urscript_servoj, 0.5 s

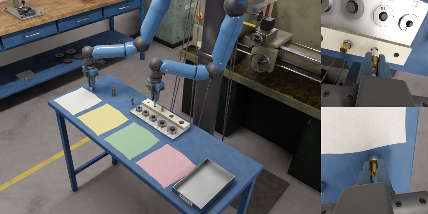R joints 40 16 75 1 -90 -40, 462 -509 40, 0 0 -100, 0 -100 0, 13. L joints -50 3 100 -1 -102 50, 355 -71 85, 0 0 -100, 1 -100 0, 13. Torso joints 816. Base. Camera 1488 921 1141, -62 -52 -59, -66 75 3
servoj([0.6940, 0.2877, 1.3059, 0.0152, -1.5680, -0.6983]) # right
rq_move(219) # right
servoj([-0.8650, 0.0570, 1.7383, -0.0206, -1.7755, 0.8678]) # left
rq_move(220) # left
set_torso([0.816])
set_base([0.000, 0.000, 0.0000])

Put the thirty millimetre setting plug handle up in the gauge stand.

servoj([0.6938, 0.2875, 1.3038, 0.0155, -1.5644, -0.6979]) # right
rq_move(255) # right
servoj([-0.8657, 0.0526, 1.6940, -0.0198, -1.7260, 0.8698]) # left
rq_move(255) # left
set_base([0.000, 0.000, 0.0003])
